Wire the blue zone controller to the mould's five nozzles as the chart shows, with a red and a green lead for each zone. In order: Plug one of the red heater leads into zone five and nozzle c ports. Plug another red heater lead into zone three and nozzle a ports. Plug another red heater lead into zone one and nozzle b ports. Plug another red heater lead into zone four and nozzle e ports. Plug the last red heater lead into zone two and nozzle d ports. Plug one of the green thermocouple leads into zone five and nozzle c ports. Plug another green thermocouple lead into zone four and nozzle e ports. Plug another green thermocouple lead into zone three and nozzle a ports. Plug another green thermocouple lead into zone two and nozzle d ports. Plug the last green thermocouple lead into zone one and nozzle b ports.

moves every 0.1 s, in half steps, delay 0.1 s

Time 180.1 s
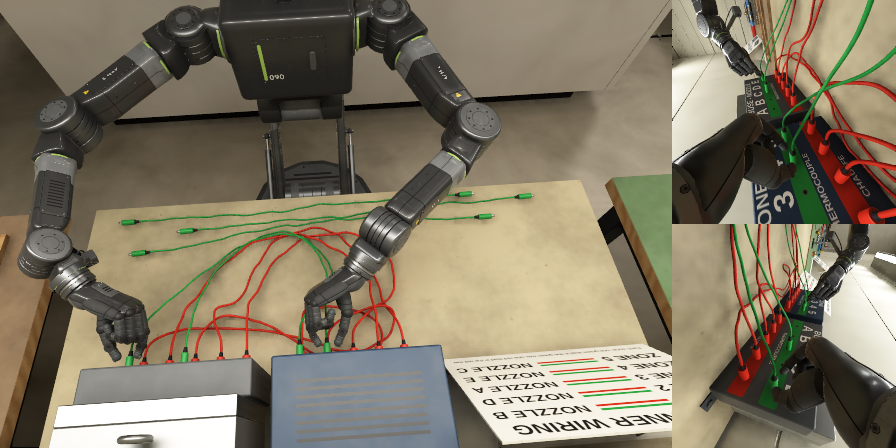C562 R401690287509554416599500511011t515529624i515565626m506543573r490539564l479539559e356664397 L492689293503553415600501504011t515471624i515434625m507457573r490461564l478461559e564666393

R495472556495526497500r500501501 L535472570498474504500
R495484556495528497500 L545482570498470504500r500500501
R494490549493528498500 L551488562497468503500
R494498544495528497500 L553494555498470504500
R496500539496524495500 L551500546498472504500
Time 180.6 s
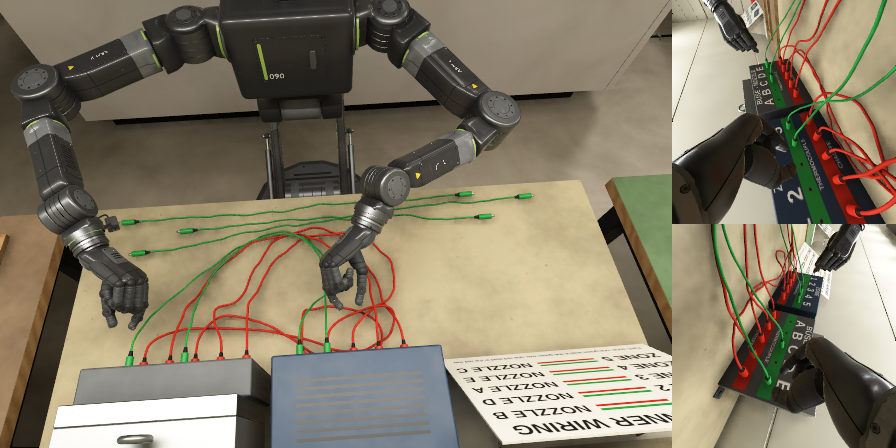C562 R398685300490550414599498488011t515529624i515565626m506543574r490540566l479539559e344656411 L502685310522551417596504527011t515471624i515435625m507457574r490460566l478461559e576668401

R497502537497522497500 L550504542500474503500
R497502537497522497500 L547506541500474503500
R493506542499530498500 L559508550500470503500
R490510550499536498500 L573514559503464503500
R488510554500540497500 L583516566504460505500
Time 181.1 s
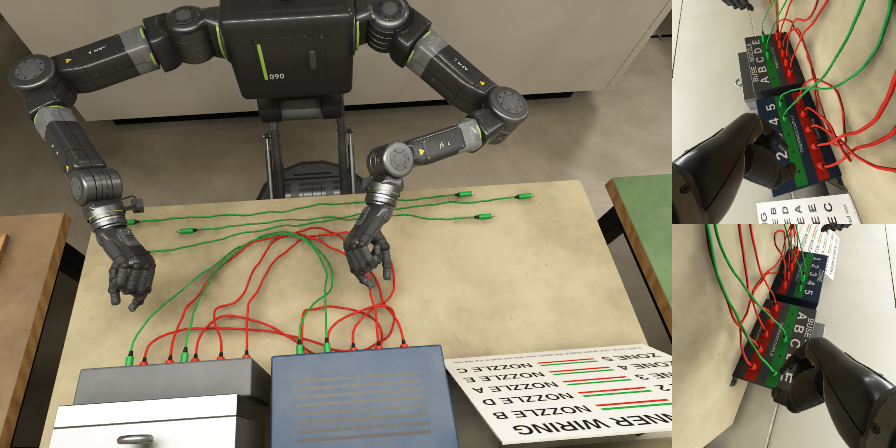C562 R396687310472549417594495466011t515529624i515565626m506543574r490540566l479539560e339657418 L517686322540551424586507550011t515471624i515435625m507457574r490460566l478461559e583673410

R488510554502540496500 L585514568504458505500e533500543
R489512553503540495500 L585514565505458506500
R489514553506540495500 L586516564508458506500
R487516553508540494500 L585516565509458508500
R488516551511540491500 L585514565509458508500
